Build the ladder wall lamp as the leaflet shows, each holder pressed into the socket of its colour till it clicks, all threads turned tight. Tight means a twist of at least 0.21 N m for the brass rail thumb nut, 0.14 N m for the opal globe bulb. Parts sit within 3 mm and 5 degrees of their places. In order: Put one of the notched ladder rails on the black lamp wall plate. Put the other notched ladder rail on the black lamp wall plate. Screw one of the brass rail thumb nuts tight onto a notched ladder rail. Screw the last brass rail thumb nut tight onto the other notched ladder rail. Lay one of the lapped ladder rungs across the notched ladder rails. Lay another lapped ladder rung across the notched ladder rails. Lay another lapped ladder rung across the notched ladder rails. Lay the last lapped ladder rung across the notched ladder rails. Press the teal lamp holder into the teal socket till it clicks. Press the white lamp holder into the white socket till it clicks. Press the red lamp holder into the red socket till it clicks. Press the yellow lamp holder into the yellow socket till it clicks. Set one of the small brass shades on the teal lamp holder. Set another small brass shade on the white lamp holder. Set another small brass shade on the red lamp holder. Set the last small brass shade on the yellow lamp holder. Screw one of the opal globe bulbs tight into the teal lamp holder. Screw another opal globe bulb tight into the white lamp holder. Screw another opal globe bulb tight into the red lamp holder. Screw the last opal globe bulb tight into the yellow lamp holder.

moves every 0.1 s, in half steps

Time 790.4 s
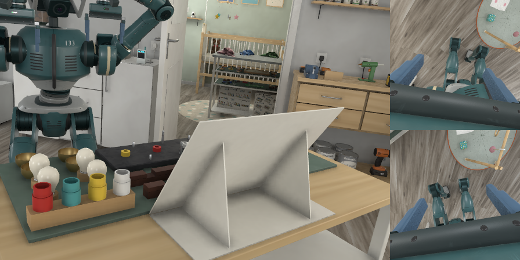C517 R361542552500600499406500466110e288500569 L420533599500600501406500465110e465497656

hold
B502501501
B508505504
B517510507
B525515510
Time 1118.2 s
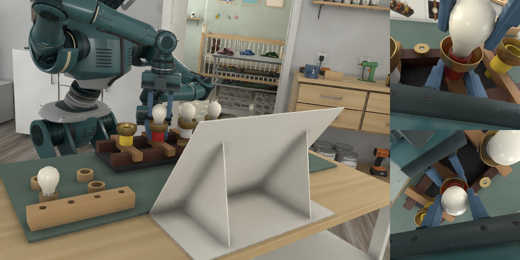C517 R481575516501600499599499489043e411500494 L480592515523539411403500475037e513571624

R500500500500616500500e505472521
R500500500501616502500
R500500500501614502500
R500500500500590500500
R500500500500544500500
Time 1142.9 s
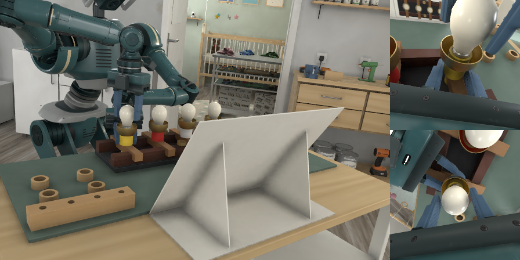C517 R460574501500600499596499472053e387507486 L459592500523538410403499475037e498574604

R500500500500386500500e497510495
R500500500500386500500
R500500500500388500500
R500502500500386500500
R500500500500388500500e498508497
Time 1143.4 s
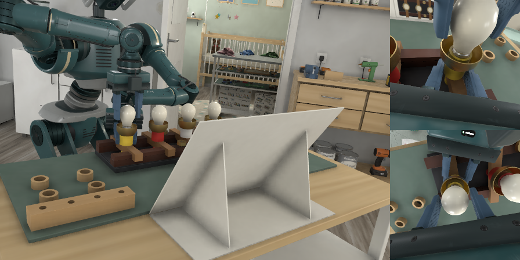C517 R460574501501600499572500570053e386511484 L459592500523538410403499475037e498573604

R500500500500388500500
R500500500500386500500
R500500500500388500500e500510497
R500500500500386500500
R500500500500388500500
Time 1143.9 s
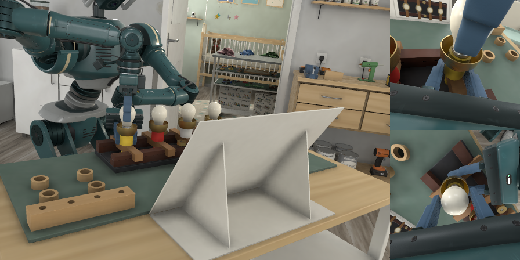C517 R460574501501600500474501597053e386513483 L459592500523538410403499475037e498573604

R500502500501388502500e500508497
R502500499500388500500
R500500500500388500500
R500500500500388500500e502506499
R500500500500386500500
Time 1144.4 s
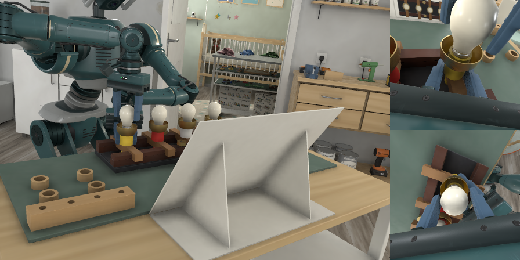C517 R460574501500600500403500525053e386516483 L459592500523538410403499475037e498573604

R500500500500388500500
R500500500500388500500
R500500500500388500500e502504499
R500500500500388500500
R500500500500388500500
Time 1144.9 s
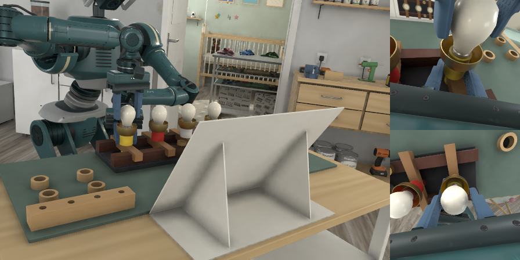C517 R460574501500600500430500428053e386518482 L459592500523538410403499475037e498573604

R500502500498396501483e502506499
R502502499498432501500
hold
R500500500
R500500500500508500500
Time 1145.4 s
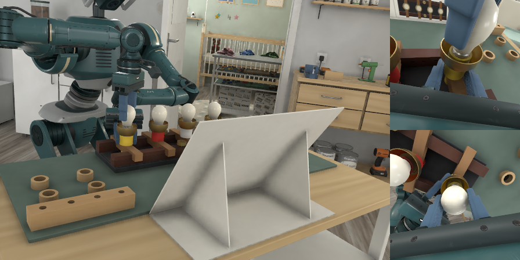C517 R460574501500600499474499403044e387519482 L459592500523538410403499475037e498573604

R500500500500548500500
R500500500500590500490
R500500500500610500500e500488503
R500500500500612500500
R500500500500612500500
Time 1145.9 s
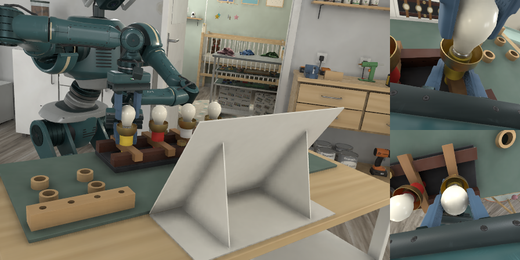C517 R460574501500600499414499449043e387517482 L459592500523538410403499475037e498573604

R500500500500614500500e498494501
R500500500500614500500
R500500500500612500500e497488502
R499500498500614500500
R500500500500614500500
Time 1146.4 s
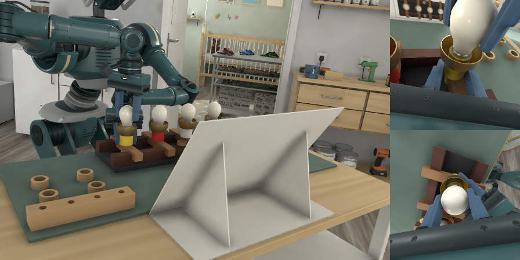C517 R460574501500600500414500550043e387515483 L459592500523538410403499475037e498573604

R500500500500614500500e498488504
R500500500500614500500
R500500500500614500500 L500500500500500500500
R499500498500614500500
R500500500498614501500e498486504
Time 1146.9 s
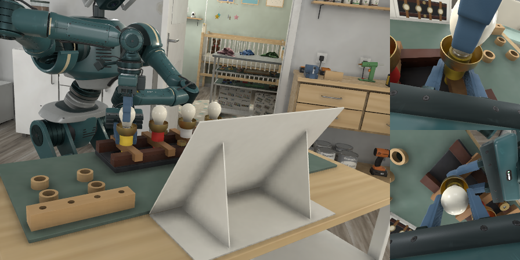C517 R460575501501600501502499600043e386513483 L459592500523538410403500475037e498573604

R500500500498612501500
R500500500498614501500
R500500500498614501500e501484504
R500500500500614500500
R500500500500614500500
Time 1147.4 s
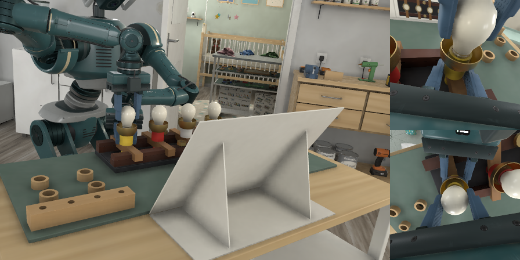C517 R460575501501600500589499546043e386510485 L459592500523538410403499475037e498573604

R500500500498614501500e502484506
R500500500500614500500
R500500500500612500500
R500500500501612502500e505484507
R500500500500612500500
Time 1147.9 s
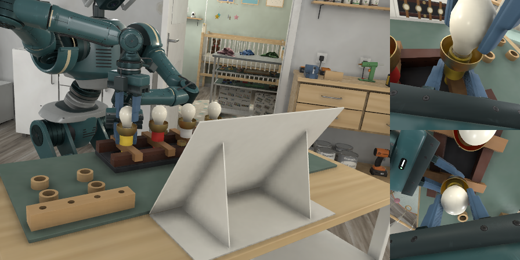C517 R460575501501600499584499445043e387506486 L459592500523538410403499475037e498573604

R500500500500606500500
R500500500500566500500
hold
R500500500500504500500
hold
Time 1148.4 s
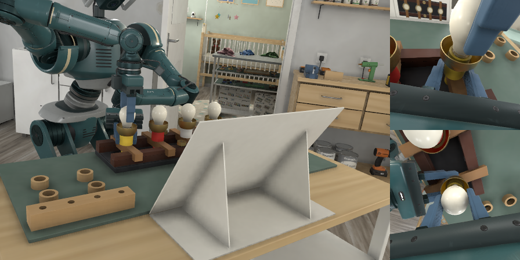C517 R460575501500600499546499411043e387504487 L459592500523538410403499475037e498573604

hold
R500500500500500500510
hold
hold
hold
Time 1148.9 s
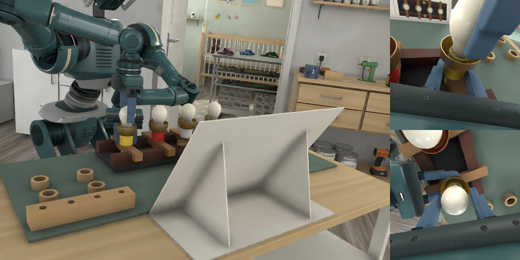C517 R460575501500600499546499411053e387504487 L459592500523538410403499475037e498573604

R500500500500492500500
R500500500500452500500e500500500
R500500500500412500500
R500500500500390500500
R500500500500386500500
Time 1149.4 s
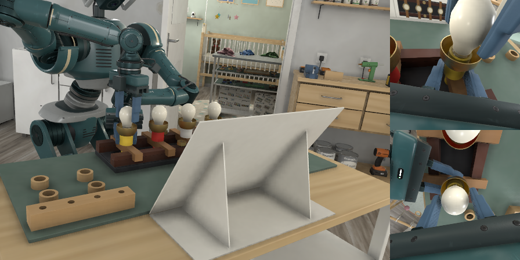C517 R460575501501600499586499449053e387506486 L459592500523538410403499475037e498573604

R500500500500388500500e499512496
R500500500500390500500
R500500500500388500500
R500500500500386500500e499510496
R500500500500386500500
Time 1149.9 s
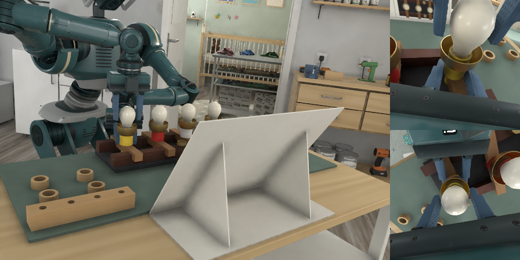C517 R460575501501600500587500550053e386510485 L459592500523538410403499475037e498573604

R500500500500388500500
R500502500500388500500
R500500500500386500500e500510497
R500500500500388500500
R500500500500390500500e499506498
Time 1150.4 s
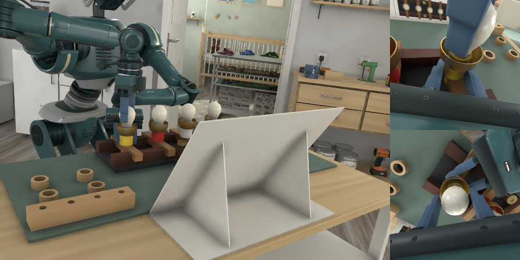C517 R460575501500600500499500600053e387513483 L459592500523538410403499475037e498573604

R500500500500388500500
R500500500500388500500
R500500500500388500500e500508497
R500500500500388500500
R500500500500386500500
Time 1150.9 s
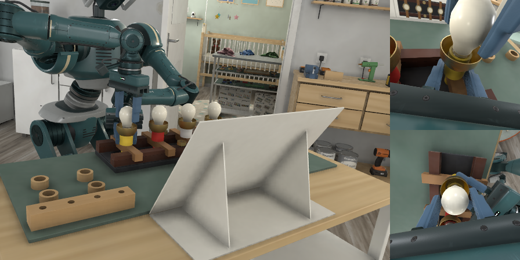C517 R460575501500600500413500549053e387515483 L459592500523538410403499475037e498573604

R500500500500386500500e499506498
R500500500500388500500
R500500500500386500500
R500500500501386502500e502504499
R500500500501388502500
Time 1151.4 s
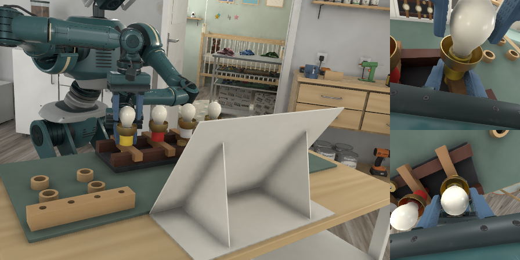C517 R460575501500600500415500448053e387518482 L459592500523538410403499475037e498573604

R500500500500388500500
R500500500500394500483
R500500500500434500500
R500500500500476500500
hold
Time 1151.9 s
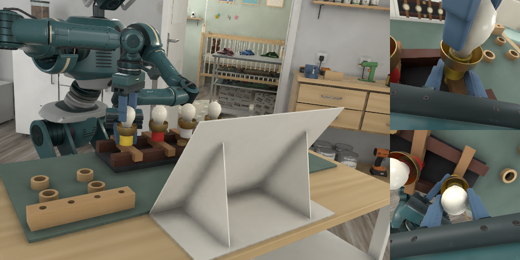C517 R460575501500600499470500405044e387520482 L459592500523538410403500475037e498573604

R500500500500508500500
R500500500500548500500e500488503
R500502500500590500490
R500502500500608500500
R500502500500612500500
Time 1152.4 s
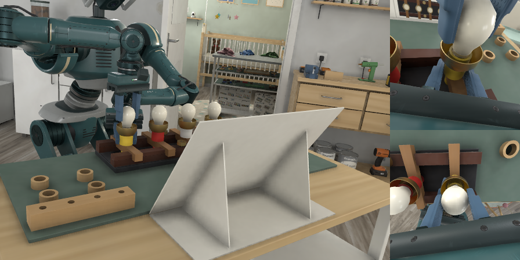C517 R460575501500600500424500435043e387518482 L459592500523538410403500475037e498573604

R500502500500612500500e500490503
R500502500500612500500
R500502500500612500500
R500502500500612500500
R500502500500612500500e500488503
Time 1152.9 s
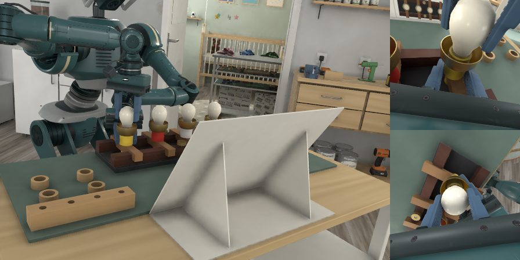C517 R460575501500600500406500534043e387517483 L459592500523538410403500475037e498574604

R500502500500612500500
R500502500500612500500
R500502500500612500500e500490503
R500502500500612500500
R500502500500614500500
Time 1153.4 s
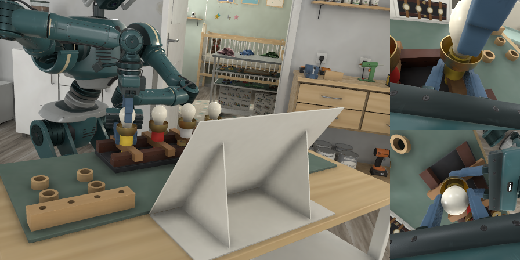C517 R460575501501600500483500598043e386514483 L459592500523538410403499475037e498573604

R500502500500614500500e501488504
R500502500500612500500
R500502500500612500500
R500502500500612500500
R500502500500612500500e505484507
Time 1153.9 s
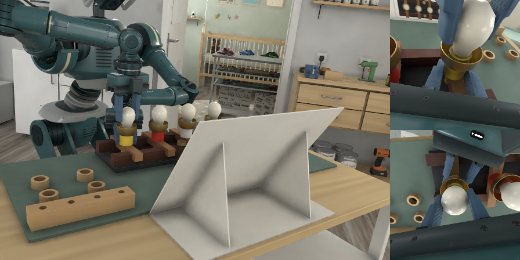C517 R460575501501600500578499563043e386511484 L459592500523538410403500475037e498573604

R500502500501612502500
R500502500501612502500
R500502500500614500500
R500502500500612500500e503482508
R500502500500612500500
